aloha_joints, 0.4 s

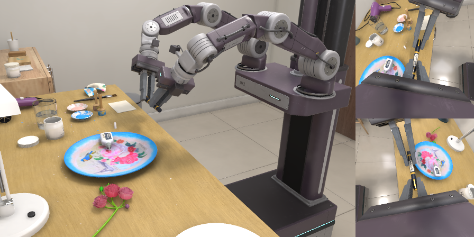R joints -3 53 55 44 56 65, 643 -8 860, 32 59 -74, 92 0 40, 15. L joints 4 53 53 43 62 63, 641 67 866, 31 -59 -75, -93 -1 -37, 13. Torso joints 490. Camera 1035 1033 1261, -40 -82 -40, -90 44 -1
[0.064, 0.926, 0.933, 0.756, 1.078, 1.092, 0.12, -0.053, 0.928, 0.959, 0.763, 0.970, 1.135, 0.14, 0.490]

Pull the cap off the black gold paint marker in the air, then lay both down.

[0.076, 0.929, 0.927, 0.755, 1.088, 1.086, 0.00, -0.042, 0.927, 0.960, 0.765, 0.977, 1.127, 0.00, 0.490]
